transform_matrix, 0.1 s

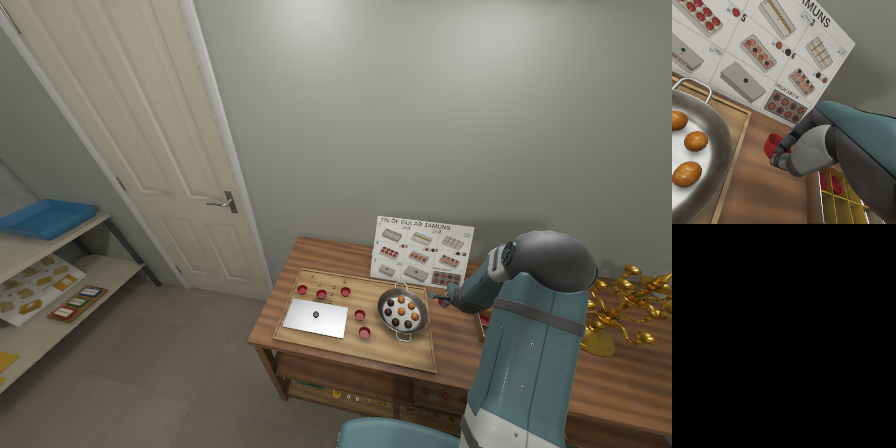R 580 -114 117, 4 5 -100, 95 -32 2, 0, tips 15 40 124, 17 52 126, 6 44 67. Base. Camera 24 191 890, 76 16 -63, 21 -98 0
matrix: 0.323 0.946 0.040 0.580 0.944 -0.325 0.052 -0.114 0.062 0.021 -0.998 0.117; gripper: 0.000; thumb: 0.015 0.040 0.124; index: 0.017 0.052 0.126; middle: 0.006 0.044 0.067
base: 0.000 0.000 0.000

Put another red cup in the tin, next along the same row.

matrix: 0.448 0.894 0.027 0.581 0.891 -0.449 0.060 -0.187 0.066 -0.003 -0.998 0.117; thumb: 0.015 0.045 0.122; index: 0.018 0.046 0.124; middle: 0.006 0.044 0.066
